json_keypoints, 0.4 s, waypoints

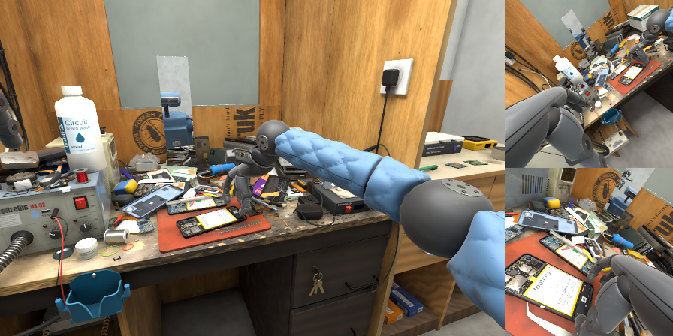R 851 -163 32, -4 14 -99, 99 13 -2, 38, tips 17 9 114, 27 83 116, 6 44 75, -13 41 67. L 543 134 280, 0 0 -100, -100 0 0, 96, tips 17 13 122, 29 -106 123, 6 -107 125, -18 -107 121. Camera 299 -28 331, 90 -29 -33, -30 -95 0
{"right": {"points": [856.5, -180.2, 150.3, 822.9, -167.0, 32.3, 880.0, -159.6, 30.9], "thumb": [17.2, 9.4, 114.3], "index": [27.1, 83.3, 116.2], "middle": [5.6, 43.7, 74.8], "ring": [-13.1, 40.7, 66.7]}, "left": {"points": [543.0, 134.4, 400.4, 484.8, 134.5, 280.6, 600.8, 134.5, 280.3], "thumb": [16.9, 12.7, 121.9], "index": [29.1, -106.0, 123.5], "middle": [5.6, -106.9, 124.6], "ring": [-18.0, -107.0, 121.0]}}

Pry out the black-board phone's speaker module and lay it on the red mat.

{"right": {"points": [857.4, -181.2, 137.6, 823.4, -166.8, 19.8, 880.6, -158.9, 18.4], "thumb": [17.3, 9.3, 114.3], "index": [26.9, 83.3, 116.2], "middle": [5.6, 44.0, 74.6], "ring": [-13.5, 40.7, 66.8]}, "left": {"points": [543.3, 134.7, 400.2, 485.1, 134.8, 280.3, 601.1, 134.7, 280.1]}}
